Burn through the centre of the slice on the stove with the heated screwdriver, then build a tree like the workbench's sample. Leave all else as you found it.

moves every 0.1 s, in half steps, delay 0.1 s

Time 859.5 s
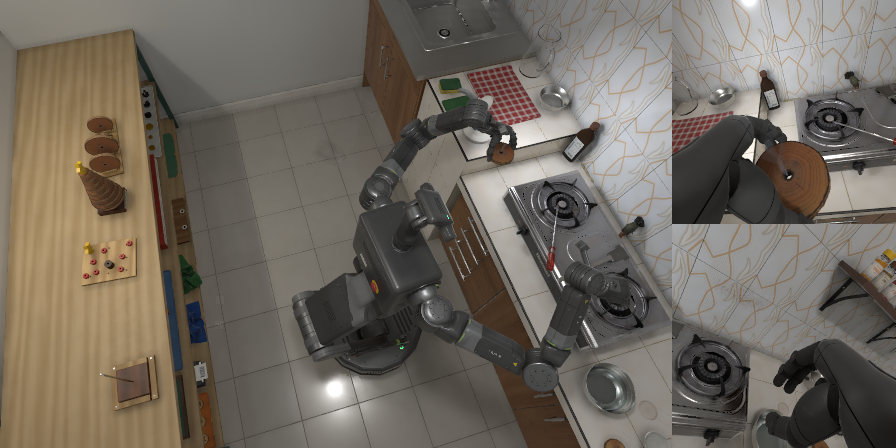C565 R702811343526597498596474494028t515525624i524568625m506569625r490540566l478539560e647823290 L646813471521591465415500448089t516505624i524402625m506401626r490457556l478458551e576833504

Lt500485502m500505501 B500500482
B500500478
B500500474
B500500471
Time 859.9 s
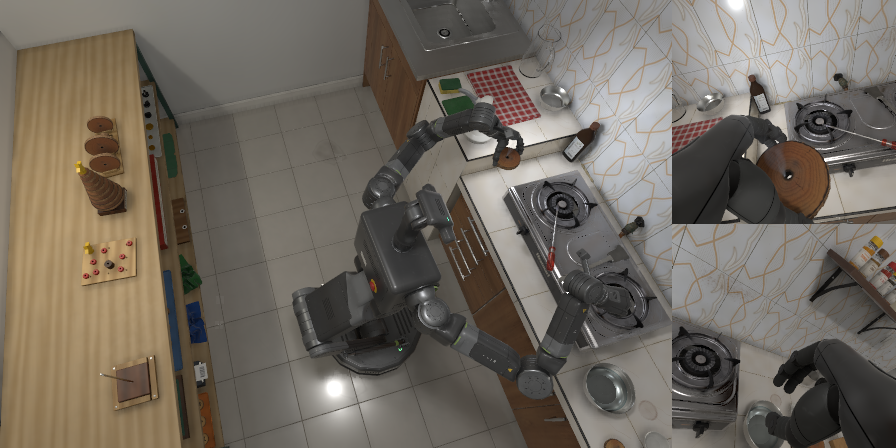C565 R699811332526597497596474487028t515525624i524568625m506568625r490540566l478539560e640823283 L652813464519591463411500454089t516505624i524401625m506400626r490457556l478458551e585833501

B500500467
Lt499485502m500506500 B500500464
B500500460
B500500457
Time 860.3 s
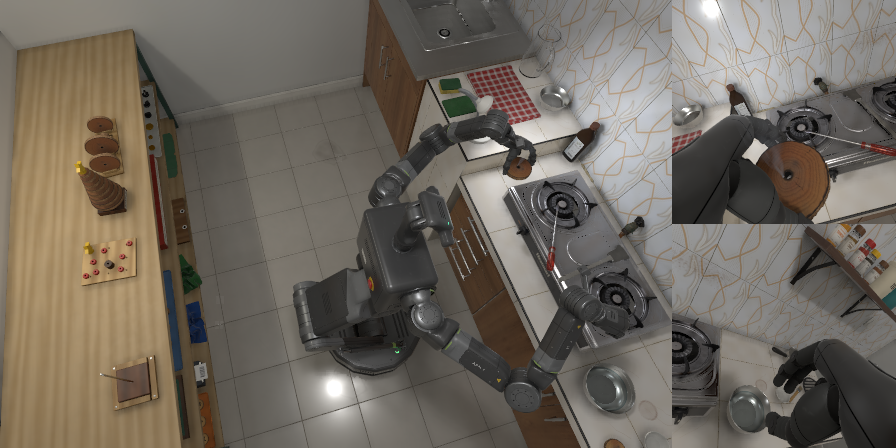C565 R694811319525597494594474479028t515525624i524568625m506569625r490540566l478539560e633823277 L659813455515591462408500462089t515505624i524401625m506400626r490457556l478458551e594833498

B500500453
B500500451
B500500448
B500500444
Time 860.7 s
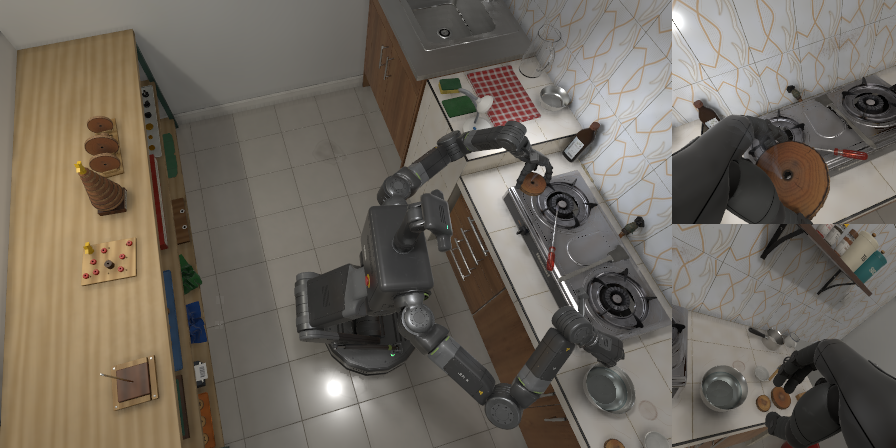C565 R684811299524597491590474466028t515525624i524568625m506568625r490540566l478539560e618823266 L668813438510591460403500475089t514505624i524401625m506400626r490457556l478458551e610833491

B500500441
B500500438
B500500435
B500500432
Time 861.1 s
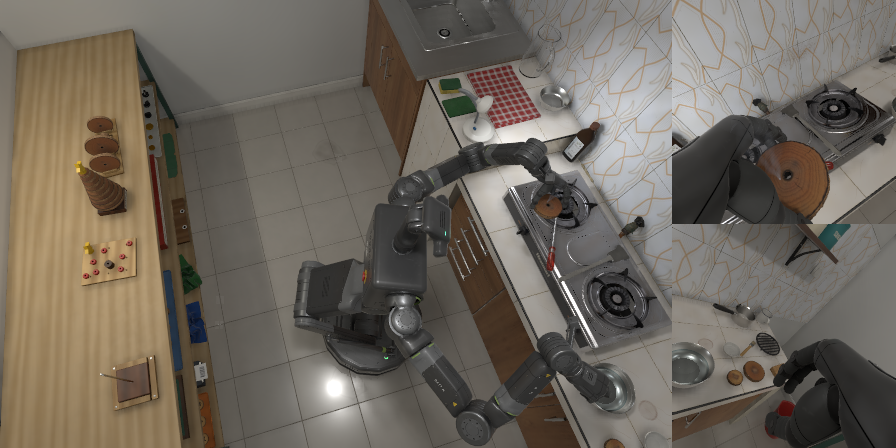C565 R665811273522597486581474448028t515525624i524568625m506569625r490540566l478539560e591823253 L678813413502591459400500495089t514505624i524401625m506400626r490457556l478458551e633833474

B500500430
B500500429
B500500425
B500500423
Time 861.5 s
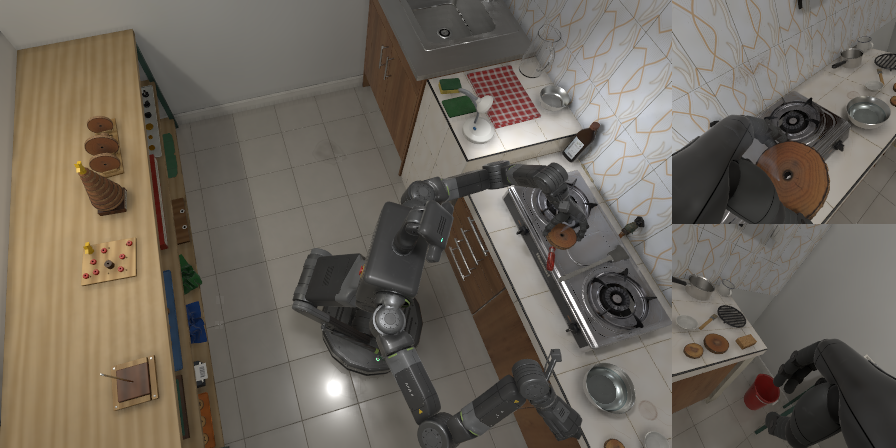C565 R640811251518597482569474432028t515525624i524568625m506569625r490540566l478539560e563823247 L682813384493591460401500517089t514505624i524401625m506400626r490457556l478458551e651833454

B500500422
B500500420
B500500419
B500500417
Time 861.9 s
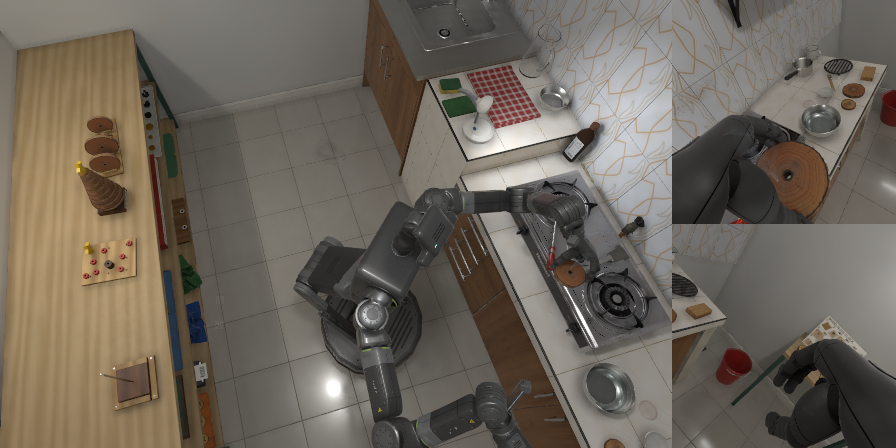C565 R611811234514597478553474419028t515525624i524568625m506569625r490540566l478539560e540823246 L680813357485591462407500537089t514505624i524401625m506400626r490457556l478458551e663833435

B500500415
B500500413
B500500413
B500500412
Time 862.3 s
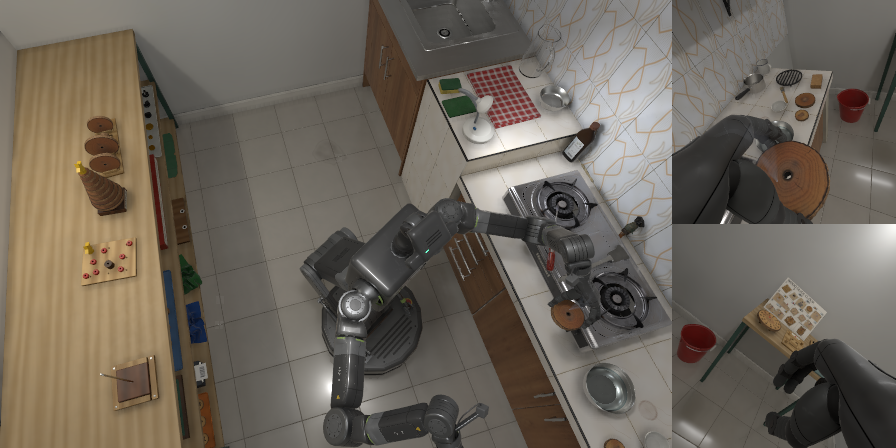C565 R573811223509597476531474409028t515525624i524568625m506569625r490540566l478539560e507823253 L671813324476591467419500559089t514505624i524401625m506400626r490457556l478458551e673833405

B500500411
B500500410
B500500409
B500500410
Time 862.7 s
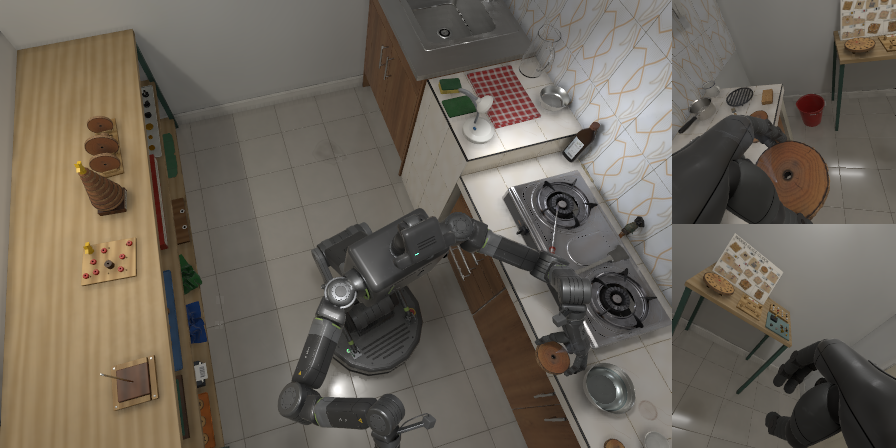C565 R532811222502597474506474404028t515525624i524568625m506569625r490540566l478539560e476823268 L652813294468591474437500578089t514505624i524401625m506400626r490457556l478458551e675833371

Lt501486502i500509502 B500500410
B500500410
B500500410
B500500410
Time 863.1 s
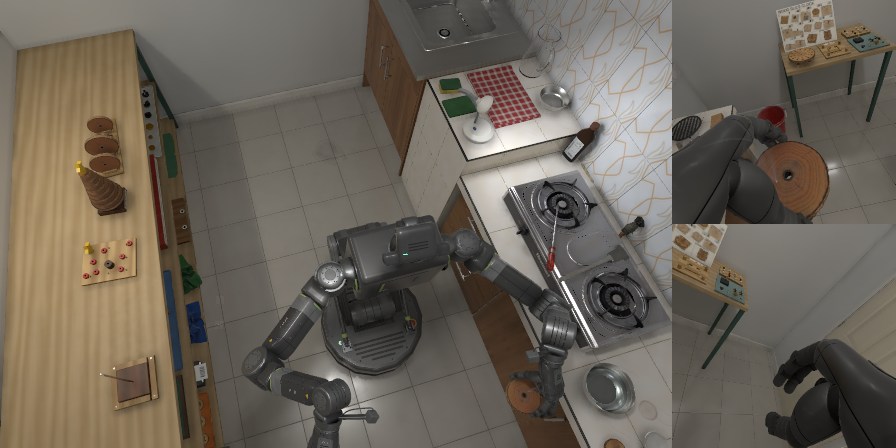C565 R490811232495597475480474405028t515525624i524568625m506569625r490540566l478539560e449823291 L626813270462591484460500592089t514505624i524402625m506401626r490457556l478458551e669833338

B500500412
B500500413
B500500412
B500500414
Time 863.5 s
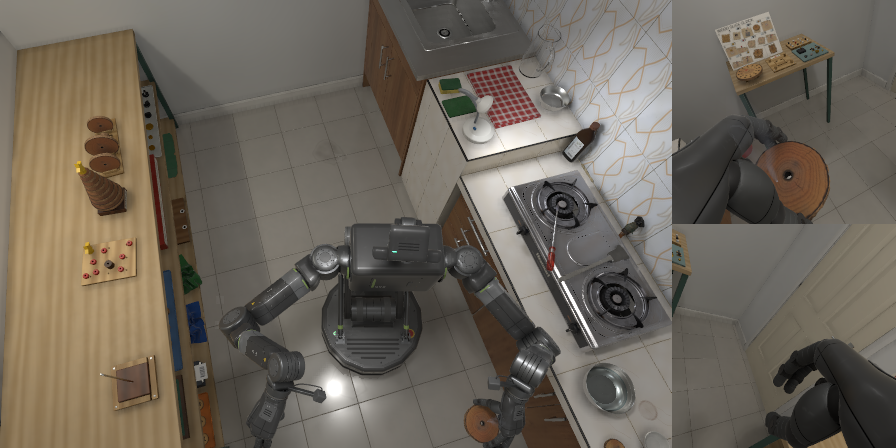C565 R450811255488597477454474415028t515525624i524568625m506569625r490540566l478539560e425823328 L590813252459591496489500599089t514505624i524402625m506401626r490457556l478458551e649833301

B500500415
B500500416
B500500417
B500500420
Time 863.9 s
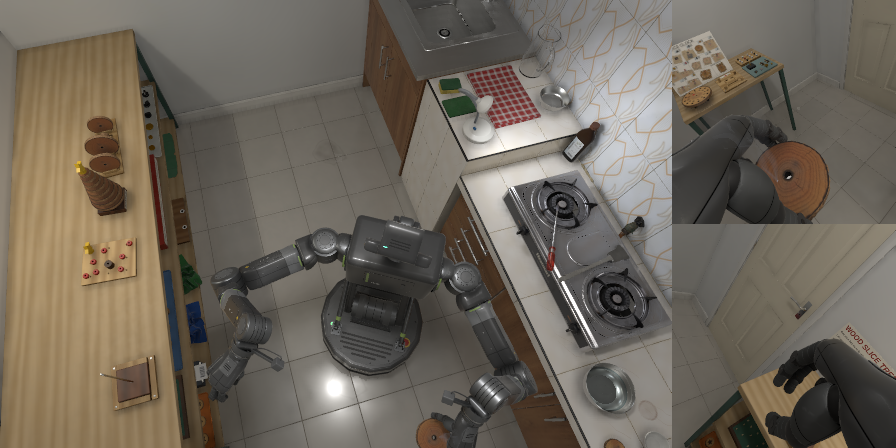C565 R422811283482597481434474429028t515525624i524568625m506569625r490540566l478539560e417823360 L558813245459591506514500599089t514505624i524402625m506401626r490457556l478458551e626833278

B500500422
B500500424
B500500426
B500500428
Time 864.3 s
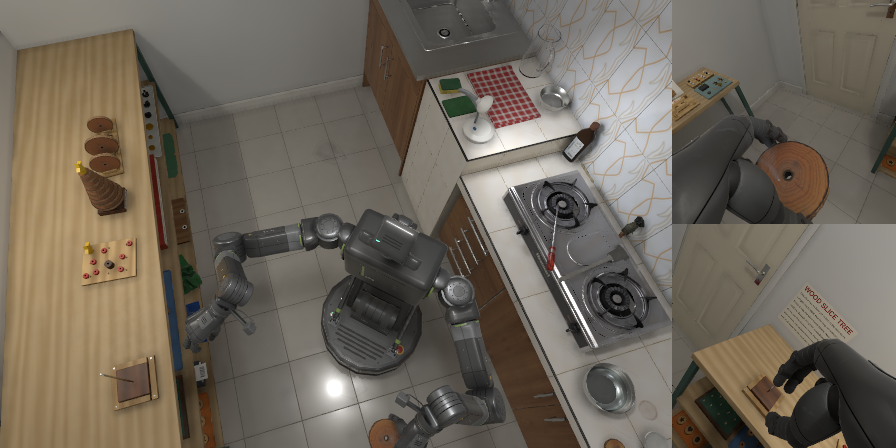C565 R406811310479597485421474444028t515525624i524568625m506569625r490540566l478539560e415823383 L531813246461591514533500594089t514505624i524402625m506401626r490457556l478458551e608833266

B500500431
B500500432
B500500435
B500500438
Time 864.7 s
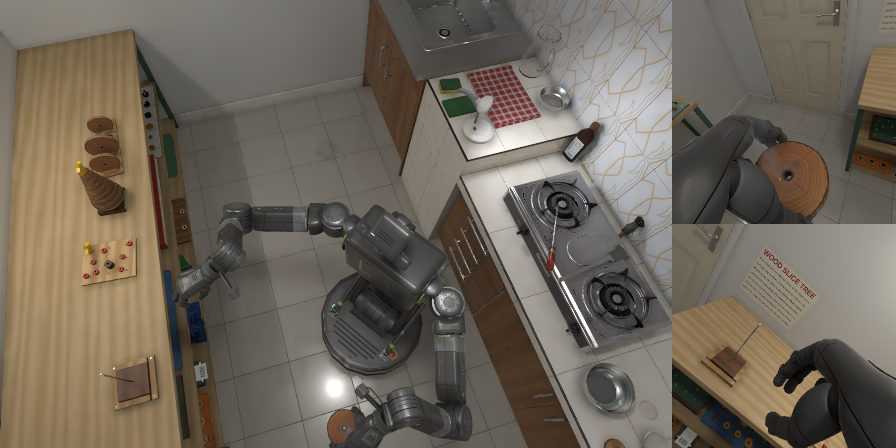C565 R395811341476597489412474461028t515525624i524568625m506569625r490540566l478539560e419823410 L504813252465591521552500586089t514505624i524402625m506401626r490457556l478458551e583833256

B500500440
B500500443
B500500448
Lt502486501i499510501 B500500451
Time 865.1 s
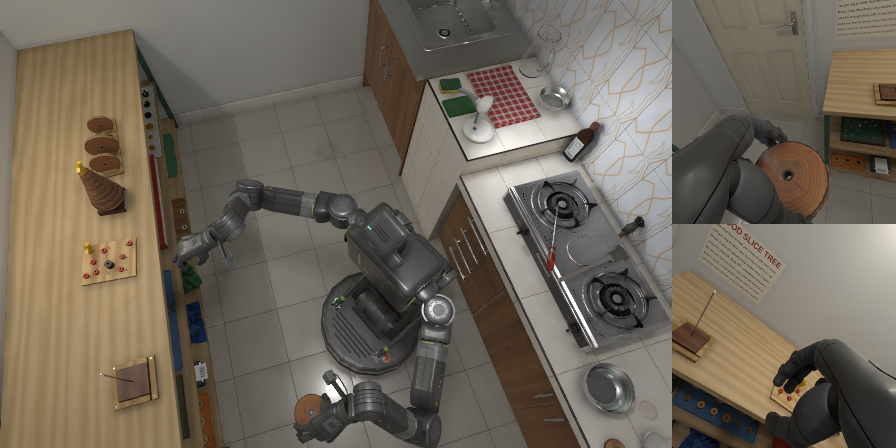C565 R390811368475597494406474477028t515525624i524568625m506569625r490540566l478539560e426823433 L483813262469591527566500575089t514505624i524402625m506401626r490457556l478458551e561833252

B500500453
B500500457
B500500461
B500500464
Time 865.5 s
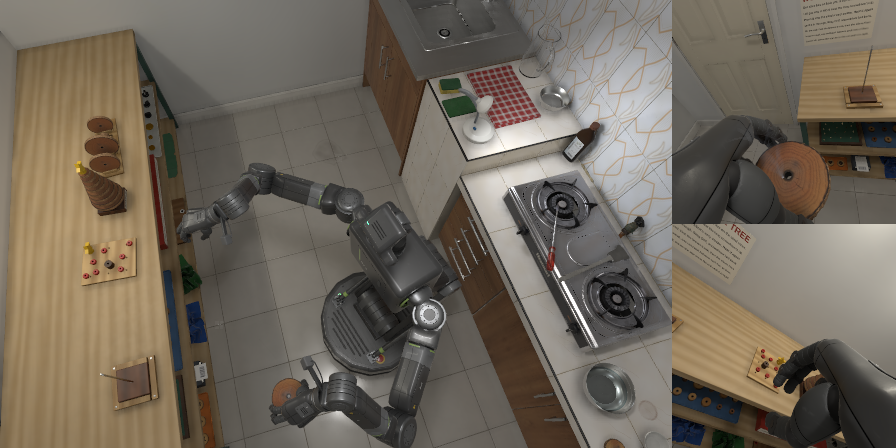C565 R390811389474597497404474490028t515525624i524568625m506569625r490540566l478539560e435823449 L468813272473591531575500566089t515505624i524402625m506401626r490457556l478458551e543833252

B500500467
B500500471
B500500475
B500500478
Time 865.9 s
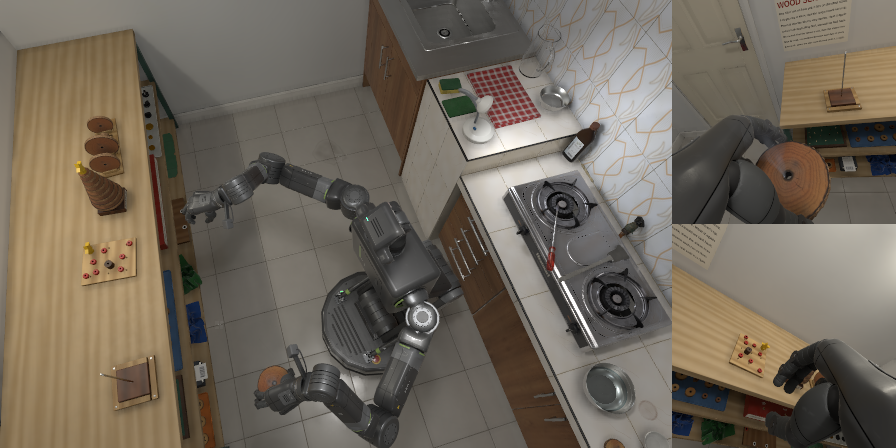C565 R392811405474597500403474500028t515525624i524568625m506569625r490540566l478539560e444823462 L457813281476591534582500558089t516505624i524402625m506401626r490457556l478458551e528833253

B500500482
Lt500485502i499509501m501505500 B500500486
B500500490
B500500494
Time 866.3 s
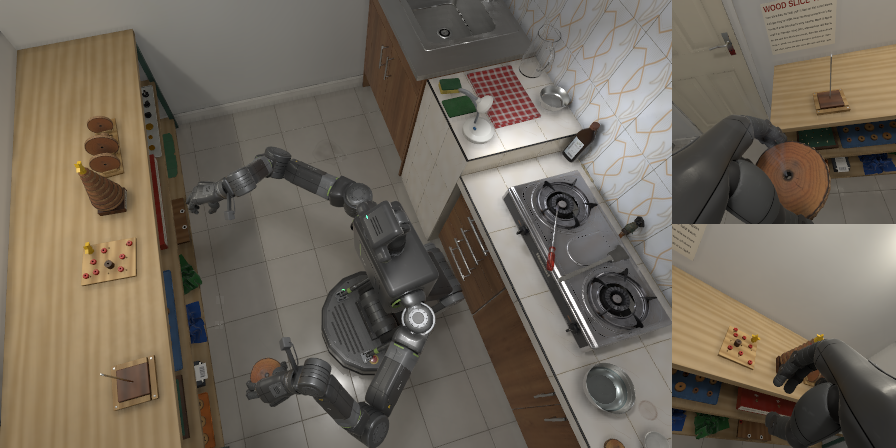C565 R394811412474597501403474504028t515525624i524568625m506569625r490540566l478539560e448823466 L453813285478591535584500554089t515505624i524402625m506401626r490457556l478458551e523833254

hold
hold
hold
B500498500
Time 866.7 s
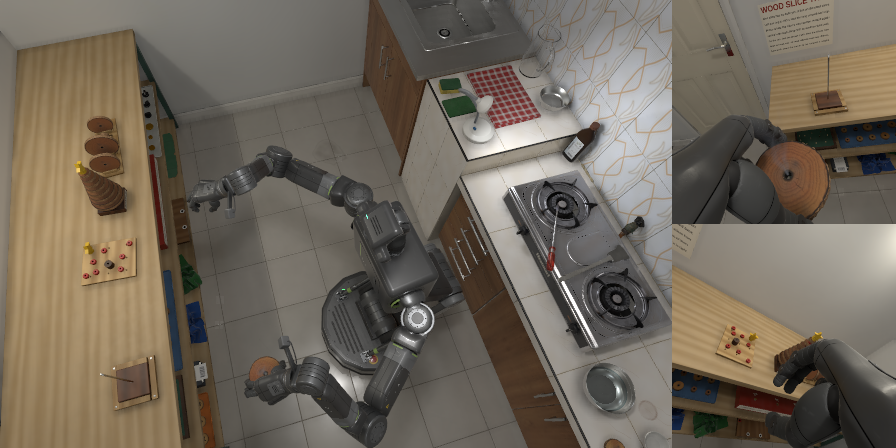C565 R394811413474597501404474504028t515525624i524568625m506569625r490540566l478539560e448823467 L452813285478591535584500554089t515505624i524402625m506401626r490457556l478458551e522833254

B501493499
B502486498
B504477496
B505469495
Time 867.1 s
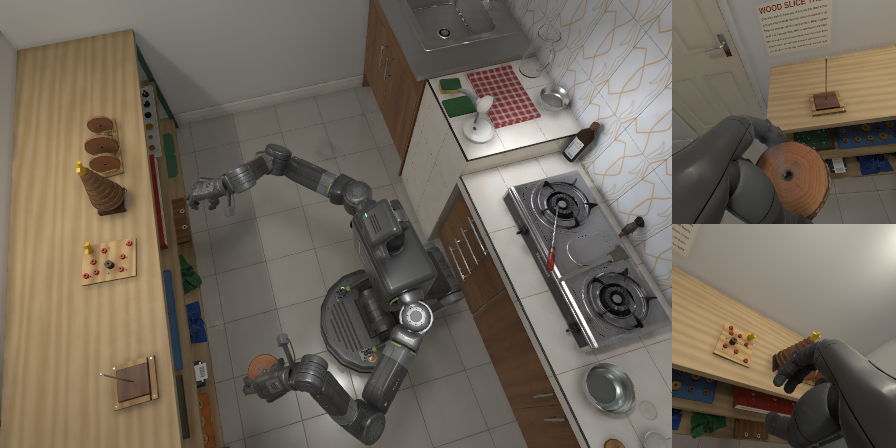C565 R392810416474597502404474504028t515525624i524568625m506569625r490540566l478539560e447823469 L451814288478591535584500554089t515505624i524402625m506401626r490457556l478458551e520833257

B506462494
B507457494
B508450493
B509445493
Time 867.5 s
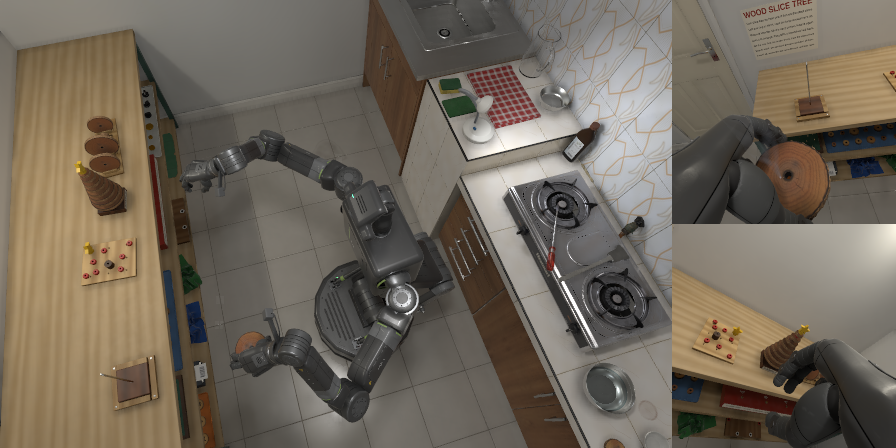C565 R382811436474597502404474507028t515525624i524568625m506569625r490540566l478539560e438823490 L438813307479591535585500552089t515505624i524402625m506401626r490457556l478458551e507833275

B509441492
B509437491
B510435490
B510433490
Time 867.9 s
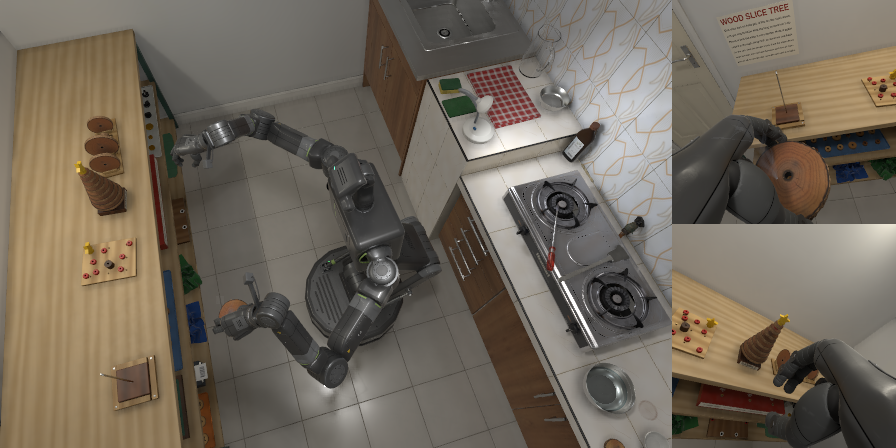C565 R372811460474597502404474509028t515525624i524568625m506569625r490540566l478539560e430823508 L424814330480591536587500550089t515505624i524402625m506401626r490457556l478458551e495833293

B510433490
B510433491
Lt499486502i500509502m500505500 B511433491
B510436491
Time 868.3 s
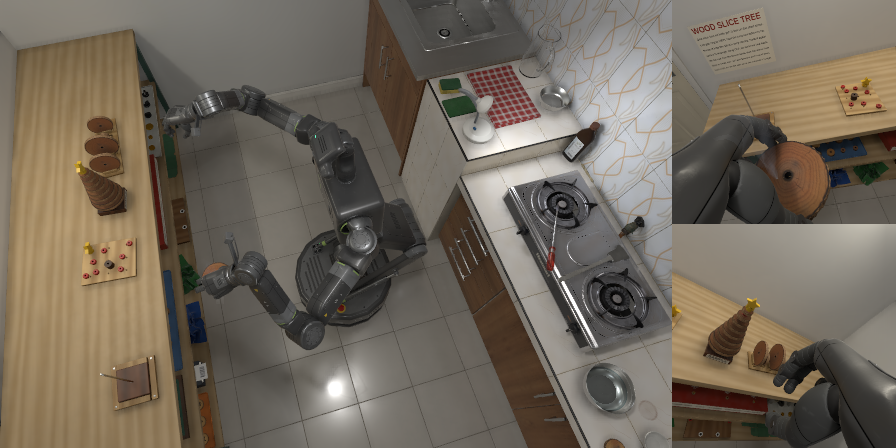C565 R358811494474597503404474512028t515525624i524568625m506569625r490540566l478539560e416823544 L406813362481591536588500547089t515505624i524402625m506401626r490457556l478458551e473833326

B510439491
B509442491
Lt502485502 B508447492
B507452493
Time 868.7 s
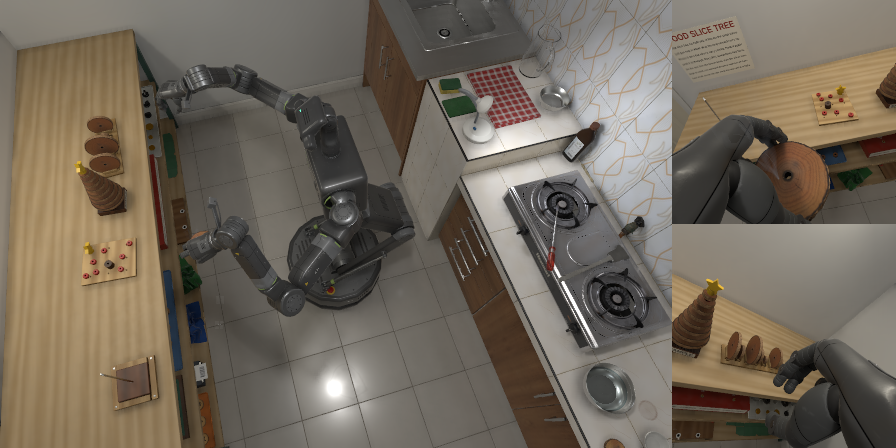C565 R348811518475597504404474514028t515525624i524568625m506569625r490540566l478539560e409823563 L394813385482591537589500545089t514505624i524402626m506401626r490457556l478458551e462833344

B507458494
B506464495
B504471496
B503479497
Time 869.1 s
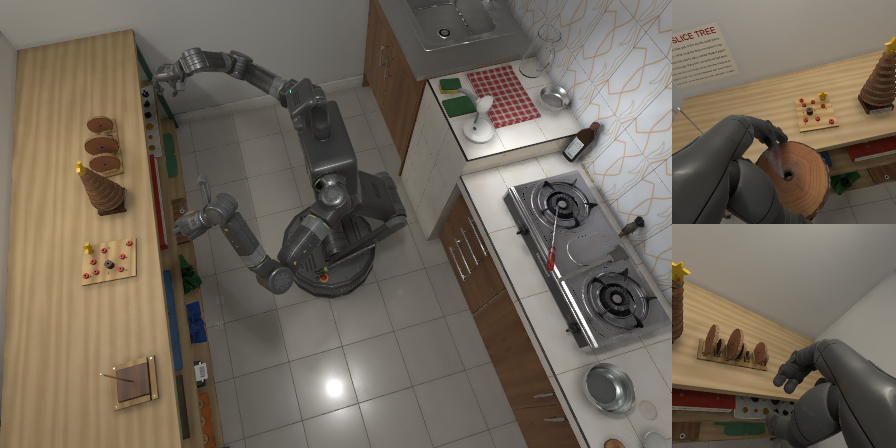C565 R341811538475597504405474516028t515525624i524568625m506569625r490540566l478539560e402823584 L384813404482591537590500543089t515505624i524402626m506401626r490457556l478458551e450833364

B502488498
B501495499
hold
hold
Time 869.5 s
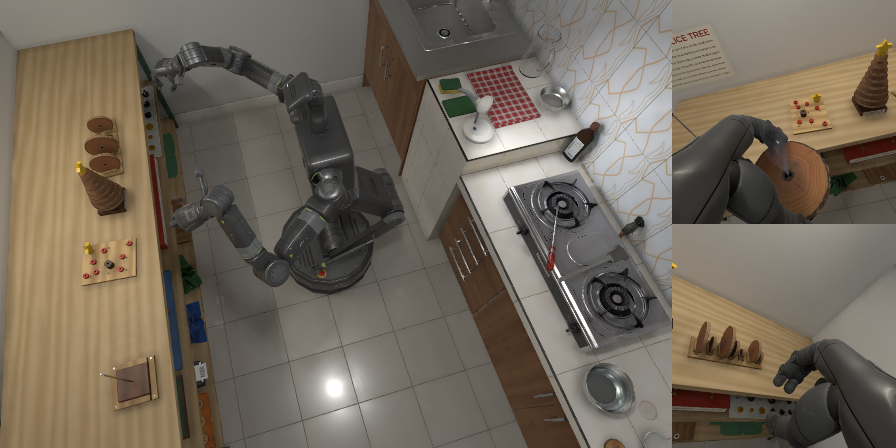C565 R341811541474597504405474516028t515525624i524568625m506569625r490540566l478539560e401823587 L383813407482591537590500543089t515505624i524402626m506401626r490457556l478458551e449833368

hold
hold
R501498502
L502498499 B506499500
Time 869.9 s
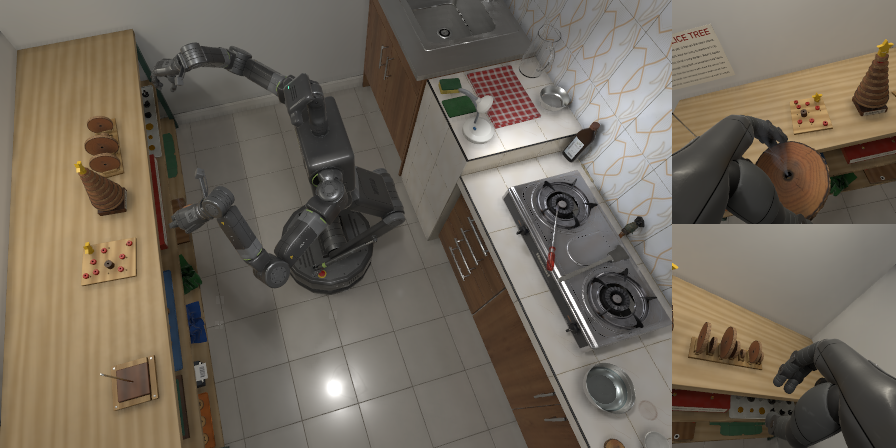C565 R341811541474597504405474516028t515525624i524568625m506568625r490540566l478539560e401823588 L383813407482591537590500543089t515505624i524402626m506401626r490457556l478458551e448833368

B515498500
B527497500
B537496500
B546495500
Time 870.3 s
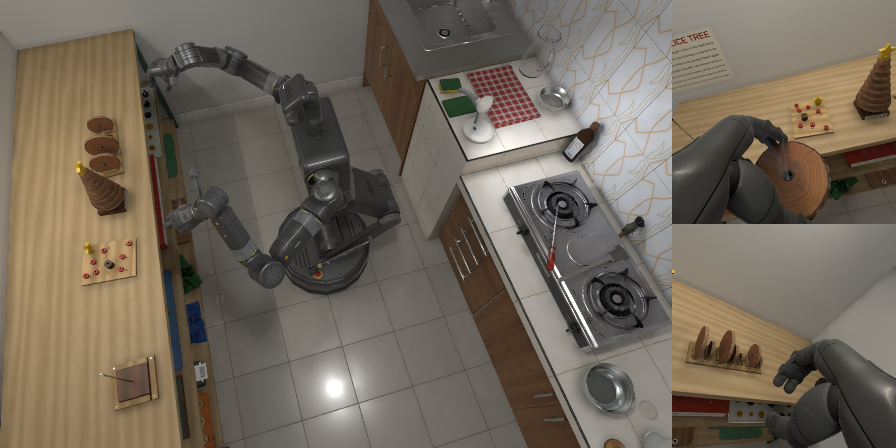C565 R334810540474596504405473516028t515525624i524568625m506568625r490540566l478539560e395823586 L377813406482591537590500543089t515505624i524402626m506401626r490457556l478458551e443833367

Lt502485502i499509501m499505500 B553494500
B557493500
R503498501 B560493500
B559493500
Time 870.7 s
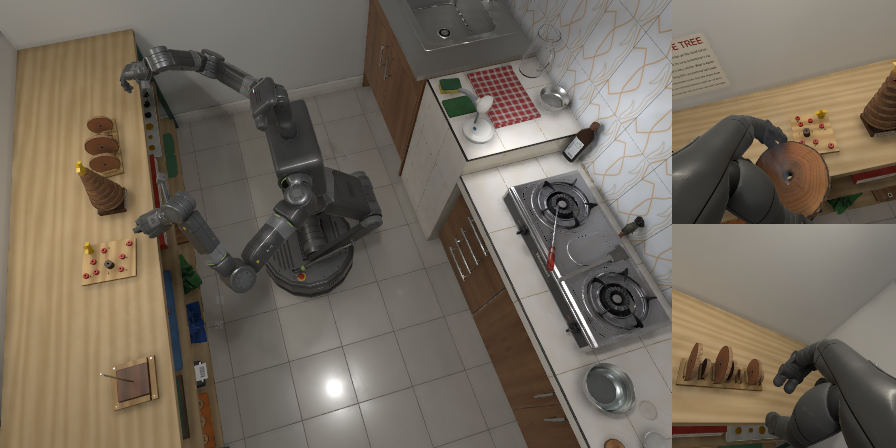C565 R310811536474597504405474516028t515525624i524568625m506568625r490540566l478539560e374823583 L353814402482591537590500543089t515506624i524402625m506401625r490457556l478458551e421833363

B558493500
B552494500
B546495500
B538495500
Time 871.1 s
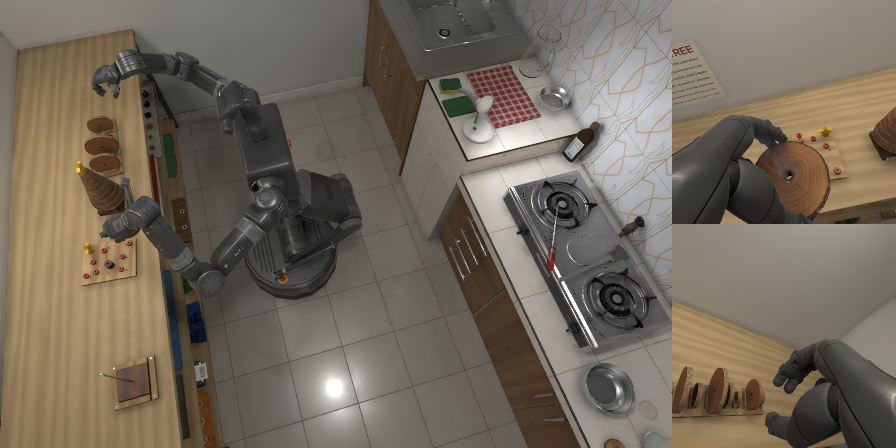C565 R286811532475597504405474516028t515525624i524568625m506568625r490540566l478539560e350823580 L328814399483591537590499543089t516506624i524402625m506401625r490457556l478458551e397833360

B528496500
B518498500
hold
hold
